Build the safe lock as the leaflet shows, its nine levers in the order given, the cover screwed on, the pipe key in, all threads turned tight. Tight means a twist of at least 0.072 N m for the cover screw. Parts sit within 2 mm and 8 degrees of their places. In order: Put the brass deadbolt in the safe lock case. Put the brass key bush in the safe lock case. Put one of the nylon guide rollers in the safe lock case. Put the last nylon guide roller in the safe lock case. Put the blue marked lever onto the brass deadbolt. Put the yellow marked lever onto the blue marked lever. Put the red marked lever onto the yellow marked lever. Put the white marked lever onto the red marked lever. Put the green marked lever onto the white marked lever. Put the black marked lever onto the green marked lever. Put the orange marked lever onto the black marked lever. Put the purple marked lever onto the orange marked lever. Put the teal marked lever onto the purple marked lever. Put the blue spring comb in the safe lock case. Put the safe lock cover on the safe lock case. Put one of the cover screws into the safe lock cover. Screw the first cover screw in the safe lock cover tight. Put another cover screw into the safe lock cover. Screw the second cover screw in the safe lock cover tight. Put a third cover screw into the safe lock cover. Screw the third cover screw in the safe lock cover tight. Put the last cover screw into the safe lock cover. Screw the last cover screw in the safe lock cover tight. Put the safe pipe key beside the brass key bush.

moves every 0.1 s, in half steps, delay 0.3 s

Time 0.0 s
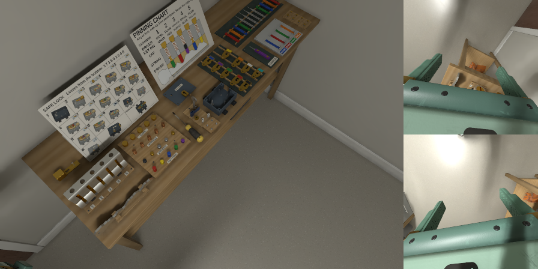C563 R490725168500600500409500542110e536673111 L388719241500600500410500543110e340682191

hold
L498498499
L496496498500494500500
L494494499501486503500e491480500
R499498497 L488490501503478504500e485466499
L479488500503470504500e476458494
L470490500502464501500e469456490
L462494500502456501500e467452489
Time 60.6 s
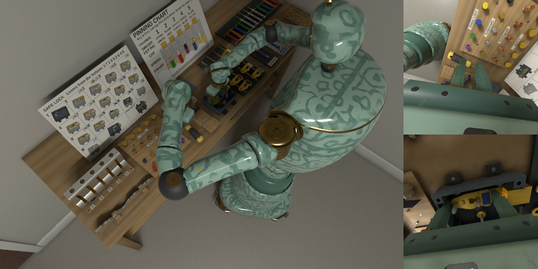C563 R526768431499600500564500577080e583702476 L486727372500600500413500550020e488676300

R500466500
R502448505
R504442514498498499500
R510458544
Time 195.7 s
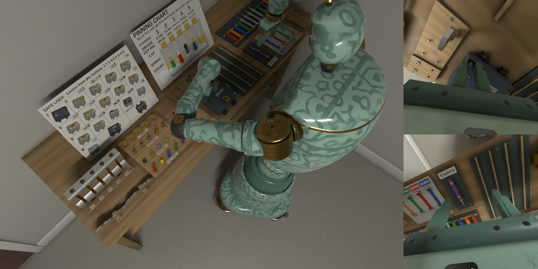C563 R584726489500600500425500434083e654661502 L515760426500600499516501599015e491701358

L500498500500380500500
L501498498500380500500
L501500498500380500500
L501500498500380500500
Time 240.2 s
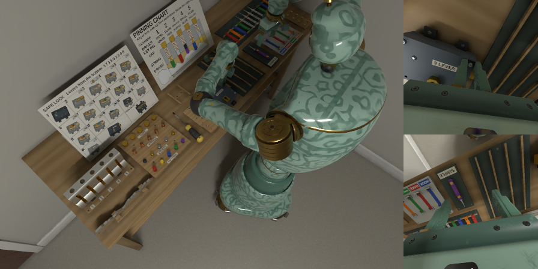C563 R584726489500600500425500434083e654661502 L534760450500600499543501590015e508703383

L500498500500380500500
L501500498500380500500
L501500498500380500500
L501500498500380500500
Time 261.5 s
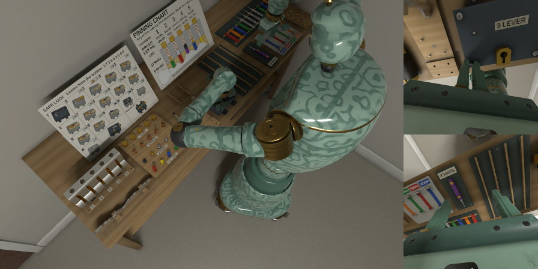C563 R584726489500600500425500434083e654661502 L530760413501600499595500532008e491706352

L501500498500614500500
L501500498501570498500
L501500498500526500500
L501500498500504500500
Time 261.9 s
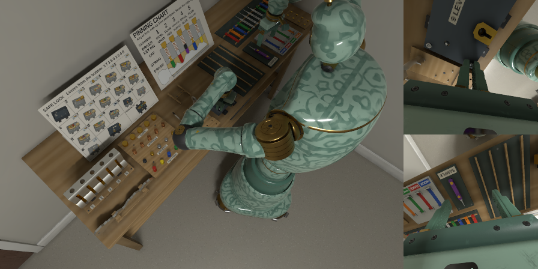C563 R584726489500600500425500434083e654661502 L531760413500600500585500448008e493709351

hold
hold
L501500498500500500507
hold
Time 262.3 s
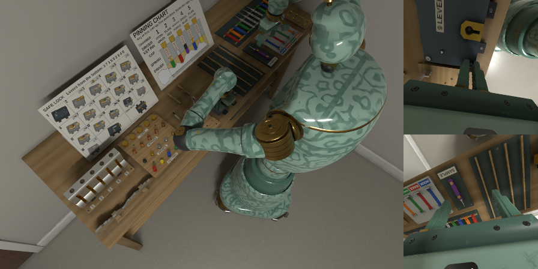C563 R584726489500600500425500434083e654661502 L531760413500600500572500431008e494710351

L500500500500492500500e503506499
L500498500500450500500e499500502
L500498500500406500500
L500498500500384500500
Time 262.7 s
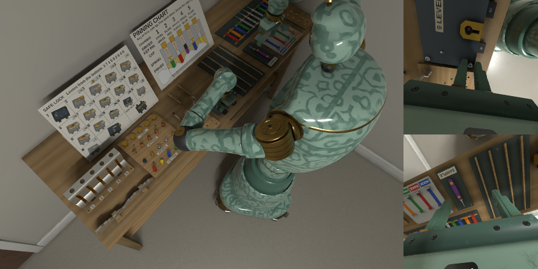C563 R584726489500600500425500434083e654661502 L531760413500600500573500431015e494710351

L499498497500382500500
L499498497500380500500e495486502
L500500500498378499500
L500500500498380499500
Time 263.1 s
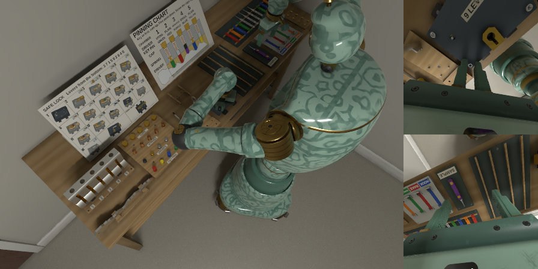C563 R584726489500600500425500434083e654661502 L531760413500600500600500491015e493709351

L500498500500380500500
L501498498500380500500
L501500498500380500500e496488503
L501500498500380500500
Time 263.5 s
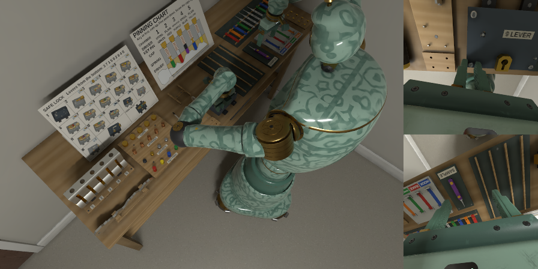C563 R584726489500600500425500434083e654661502 L531760413501600499569500572015e491705352

L500498500498380499500
L500498500498380499500
L500500500500378500500e495488504
L501500498500380500500
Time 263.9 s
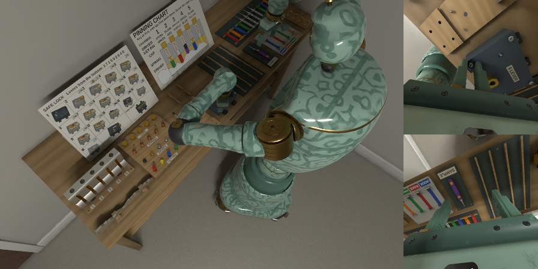C563 R584726489500600500425500434083e654660502 L531760413501600500489500599015e490702353

L501498498498380499500
L500498500498380499500
L502500501500380500500e497490505
L500498500500380500500
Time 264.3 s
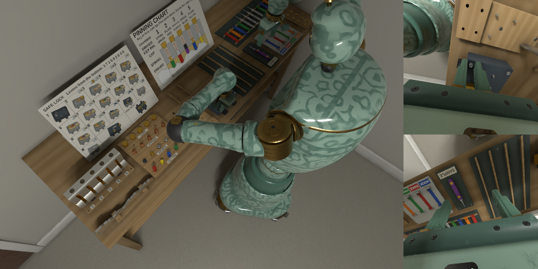C563 R584726489500600500425500434083e654661502 L531760413501600500416501554015e489699354

L501498498498380499500
L501498498498380499500
L503500499500380500500e498490504
L500500500500380500500
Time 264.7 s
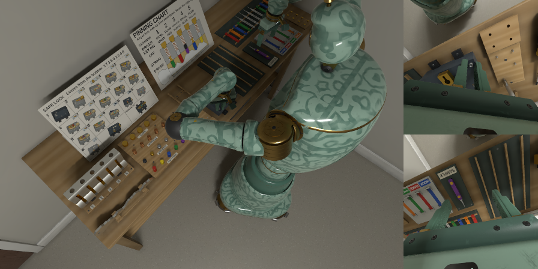C563 R584726489500600500425500434083e654661502 L531760413501600500405501469015e488695355

L500500500500388500500
L500498500500430500500
L500498500500472500500
hold
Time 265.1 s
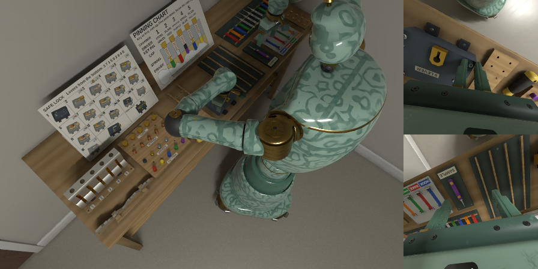C563 R584726489500600500425500434083e654661502 L531760413501600500463500407015e487692356

L501500498
L501500498500502500485
hold
hold
hold
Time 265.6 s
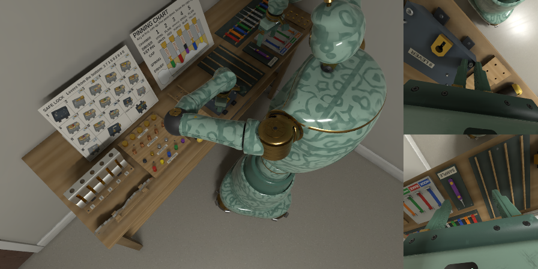C563 R584726489500600500425500434083e654661502 L530760413501600500485500401015e487691356

L501500498500508500500
L501500498500548500500
L501500498500594500500
L501500498500616500500e504520493
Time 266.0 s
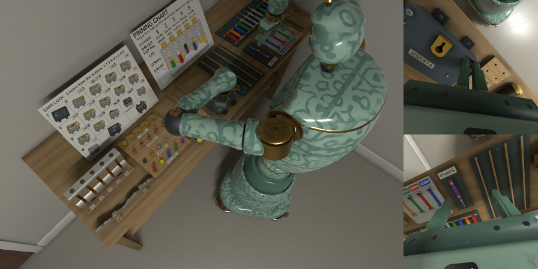C563 R584726489500600500425500434083e654661502 L531760413501600500484500401008e487691356

L501500498500620500500
L501500498500622500500
L501500498500618500500
L501500498500620500500
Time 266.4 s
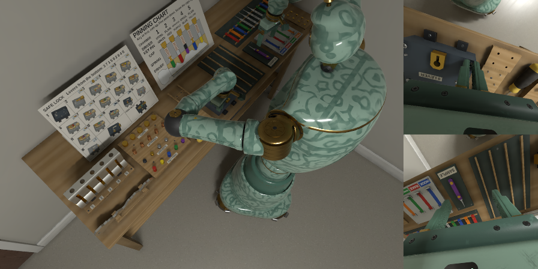C563 R584726489500600500425500434083e654661502 L531760413501600500434500425008e487693356

L501500498500620500500e506520494
L501500498500620500500
L501500498500620500500
L501500498500622500500
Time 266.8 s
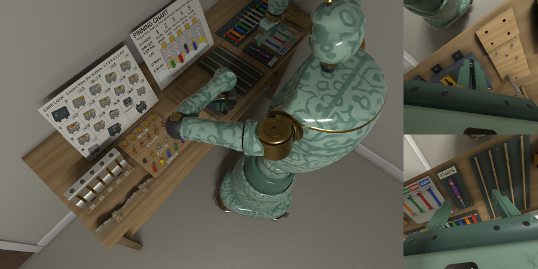C563 R584726489500600500425500434083e654661502 L531760413501600500400501504008e488696355

L501500498500622500500e506518494
L501500498500620500500
L501500498500620500500
L503500499500622500500
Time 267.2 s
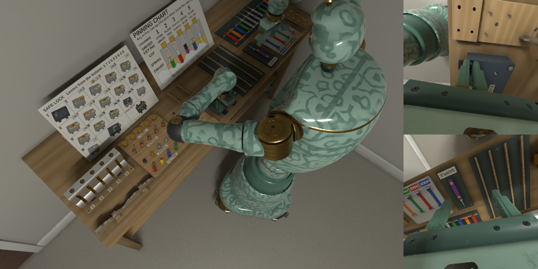C563 R584726489500600500425500434083e654661502 L530760413500600499440501580008e489699354

L503500499500620500500e507520495
L503500499500620500500
L501500498501620498500
L501500498501620498500
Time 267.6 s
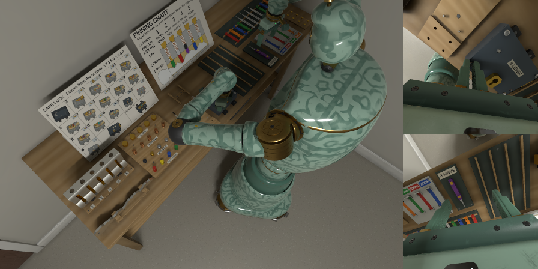C563 R584726489500600500425500434083e654661502 L530760413500600500525500597008e490702353

L501500498500620500500e508520493
L501500498500620500500
L501500498500620500500
L501500498500622500500
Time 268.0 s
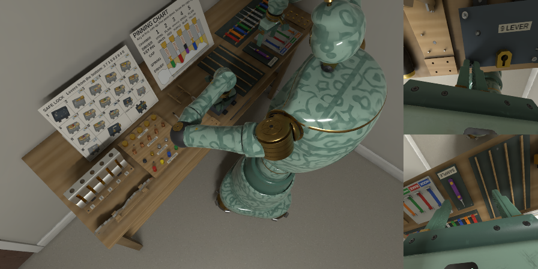C563 R584726489500600500425500434083e654661502 L531760413501600500591500542008e491706352

L501500498500614500500e510520494
L501500498500572500500
hold
hold
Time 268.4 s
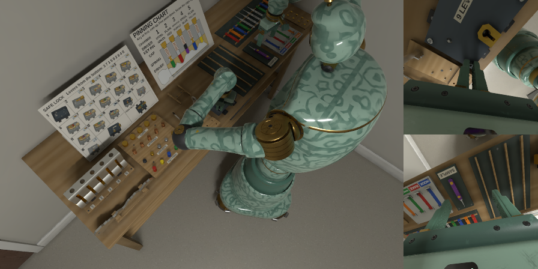C563 R584726489500600500425500434083e654660502 L531760413500600500590500456008e493709351

hold
L501500498500500500510
L501500498500500500508
hold
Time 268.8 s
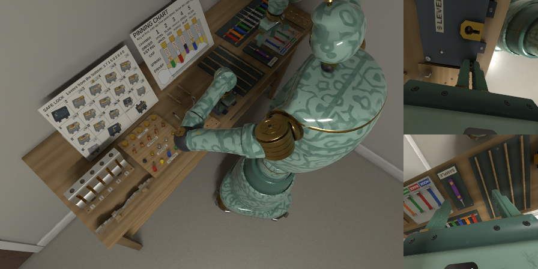C563 R584726489500600500425500434083e654660502 L531760413500600500572500430008e494711351

hold
L500500500500474500500
L500498500500426500500
L500498500500392500500
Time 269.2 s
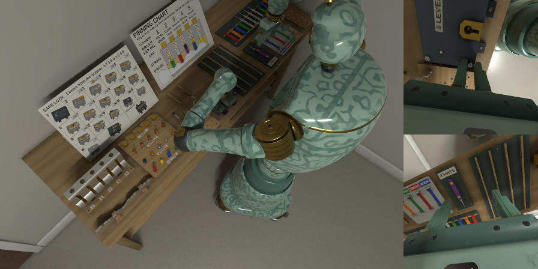C563 R584726489500600500425500434083e654660502 L531760413500600500572500430016e494711351

L500498500500382500500
L501500498501380498500e493488501
L501498498501380498500
L501498498498380499500
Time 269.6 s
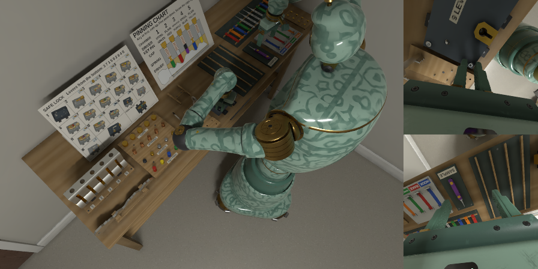C563 R584726489500600500425500434083e654660502 L531760413500600500595500469016e493709351

L500498500498380499500
L500500500500380500500e495488504
L498500499500380500500
L501500498498380499500
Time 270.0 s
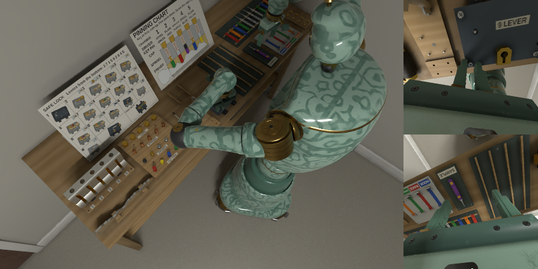C563 R584726489500600500425500434083e654661502 L531760413501600500584500555016e491705352

L501498498498380499500
L502498501500380500500e497488505
L500498500499380502500
L501498498498380499500
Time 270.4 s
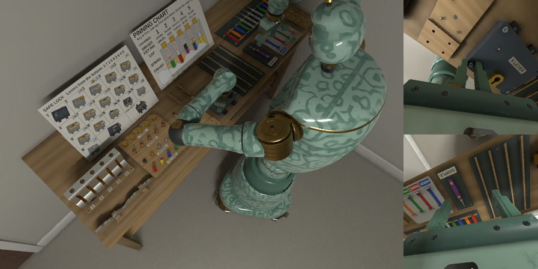C563 R584726489500600500425500434083e654661502 L531760413501600500511500599016e490702353

L501500498498380499500
L500500500500380500500e496490503
L500500500500380500500
L500498500500380500500
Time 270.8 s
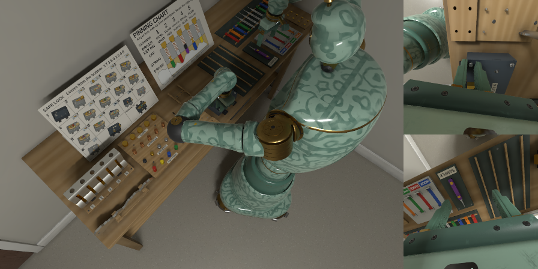C563 R584726489500600500425500434083e654661502 L531760413501600499430501571016e489699354

L500498500498380499500
L501500498498380499500
L501498498500380500500e499490502
L501498498500380500500
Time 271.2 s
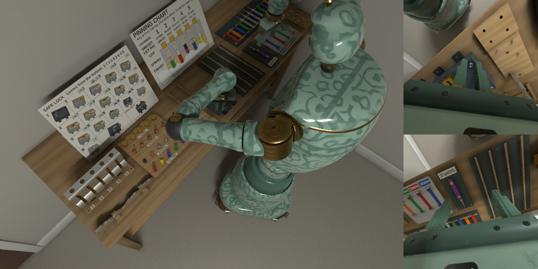C563 R584726489500600500425500434083e654661502 L530760413501600500400501491016e488696355

L500500500500380500500
L500500500500406500500
L500500500500454500500
hold
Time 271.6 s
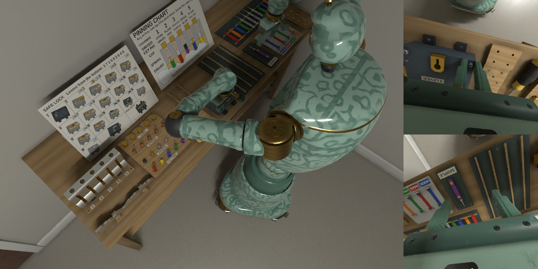C563 R584726489500600500425500434083e654660502 L531760412501600499444500417016e487693356

L501498498500498500500
hold
hold
L500500500500502500485
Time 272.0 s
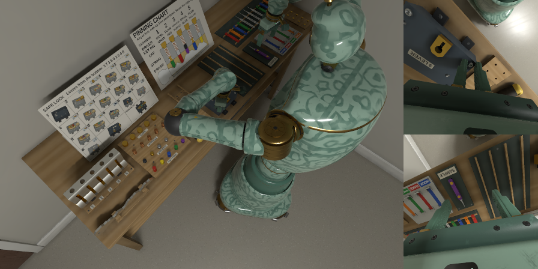C563 R584726489500600500425500434083e654660502 L530760413501600500484500401016e487691356

hold
L501500498
hold
L501500498500526500500
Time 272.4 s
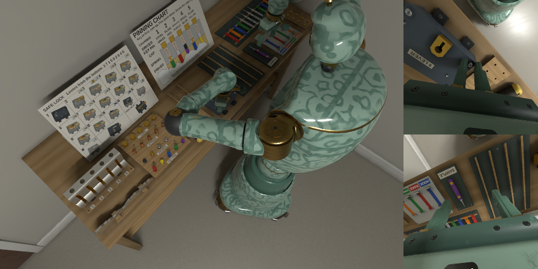C563 R584726489500600500425500434083e654660502 L531760413501600500484500401016e487691356

L501500498500572500500
L501500498500606500500e503518495
L501500498500618500500
L501500498500620500500
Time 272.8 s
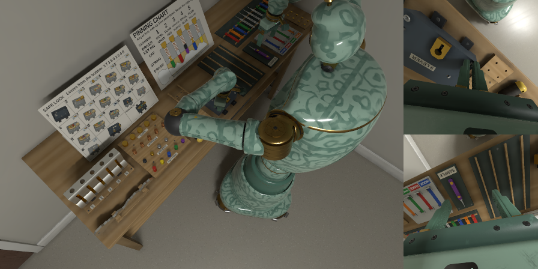C563 R584726489500600500425500434083e654660502 L531760413501600500470500405007e487691356

L501500498501622498500
L501500498501622498500
L500500500500620500500e506520494
L500500500500618500500
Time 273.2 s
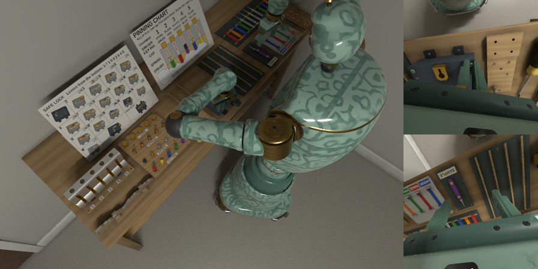C563 R584726489500600500425500434083e654661502 L531760413501600499408500461007e488694356

L500500500500620500500
L500500500503620499500
L501500498503622499500
L501500498500620500500e505520496
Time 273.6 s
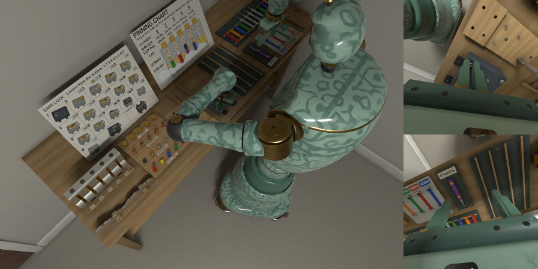C563 R584726489500600500425500434083e654660502 L531760413501600499412501547007e489697354

L501500498500620500500
L502500501500620500500
L503500499502620501500
L503500499502620501500
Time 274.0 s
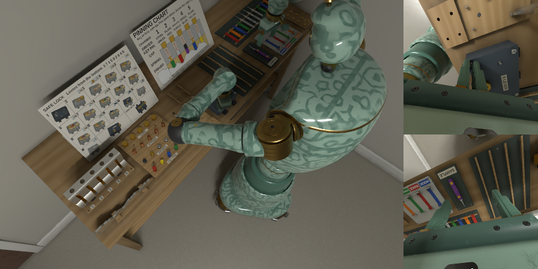C563 R584726489500600500425500434083e654661502 L530760413501600499481501598007e489701353

L503500499500620500500e508520493
L501500498500620500500
L501500498500620500500
L503500499500620500500
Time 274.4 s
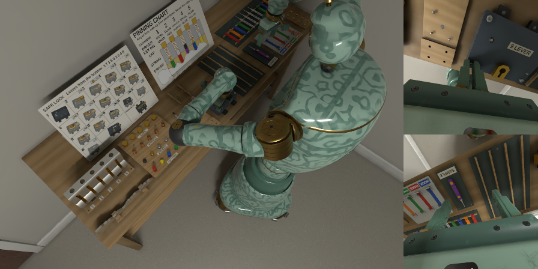C563 R584726489500600500425500434083e654661502 L530760413500600500564500577007e490703353

L503500499500622500500e509520496
L503500499500620500500
L503500499500620500500
L501500498500594500500
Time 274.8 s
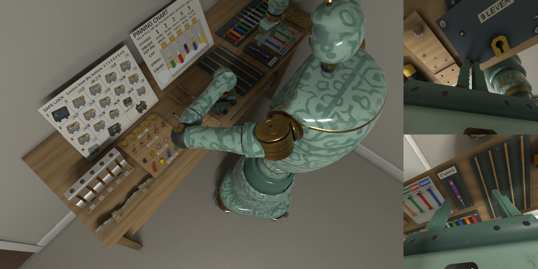C563 R584726489500600500425500434083e654661502 L531760413500600500600500499007e492707352

L501500498500546500500
hold
L501500498500502500500
hold
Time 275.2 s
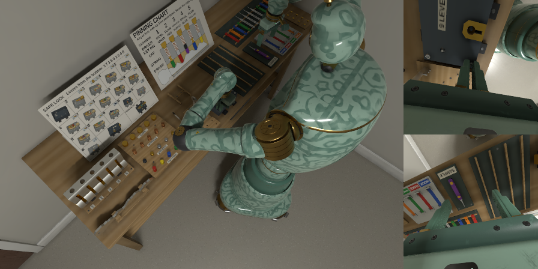C563 R584726489500600500425500434083e654661502 L531760413500600500573500432007e493710351

hold
L501500498500500500510
L501500498500500500508
hold
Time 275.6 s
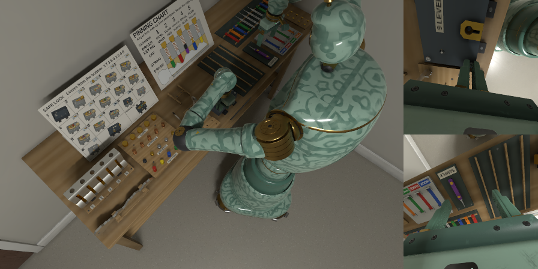C563 R584726489500600500425500434083e654661502 L531760413500600500571500430007e493710351

L500500500
L500500500500472500500
L500500500500426500500e499494502
L500498500500392500500
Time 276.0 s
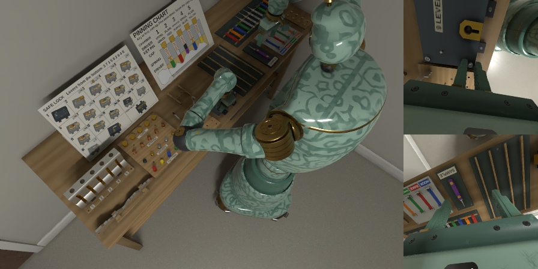C563 R584726489500600500425500434083e654661502 L531760413500600500571500430015e493710351

L501498498500382500500
L501498498500380500500
L500498500501378498500e494488503
L500500500499380497500
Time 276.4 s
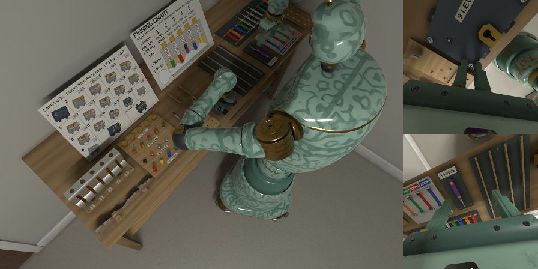C563 R584726489500600500425500434083e654660502 L531760413500600500598500479015e493709351

L500498500498380499500
L500498500499380502500
L501498498500380500500e495488504
L501500498500380500500
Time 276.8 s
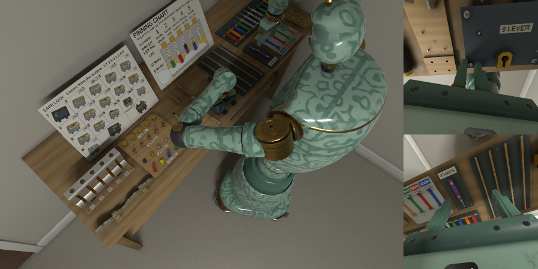C563 R584726489500600500425500434083e654661502 L531760413501600500578499563015e491706352

L500500500498378499500
L500498500498378499500
L501498498500378500500e496488503
L501498498500380500500
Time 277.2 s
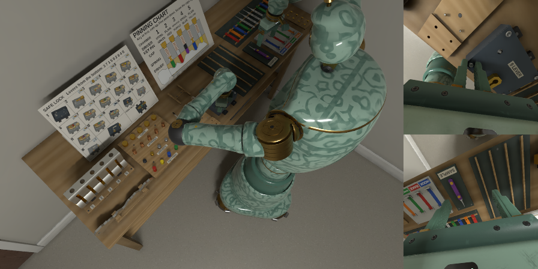C563 R584726489500600500425500434083e654661502 L531760413500600500511500599015e490702353

L501500498498380499500
L500500500498380499500
L500500500500382500500e498488504
L500498500500380500500
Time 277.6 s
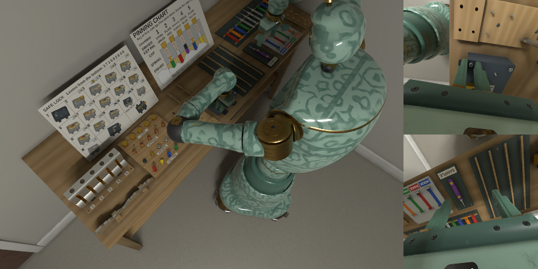C563 R584726489500600500425500434083e654661502 L531760413501600500422501562015e489699354

L501498498500380500500
L503500499498380499500
L502498501500380500500e497490505
L500500500500380500500
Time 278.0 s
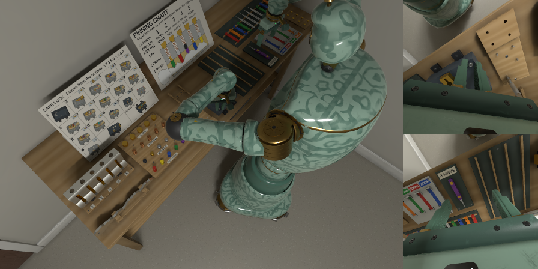C563 R584726489500600500425500434083e654661502 L531760413501600500402501479015e488696355

L500498500500380500500
L500498500500406500500
L501500498500454500500
hold
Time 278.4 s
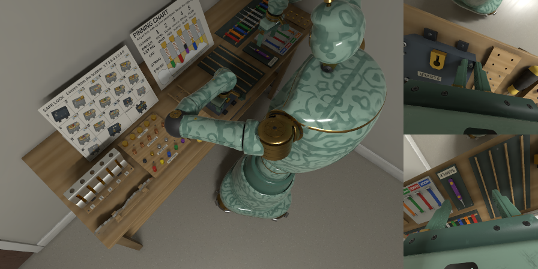C563 R584726489500600500425500434083e654661502 L531760413501600500455500411015e487693356

hold
L500498500500502500485
hold
hold
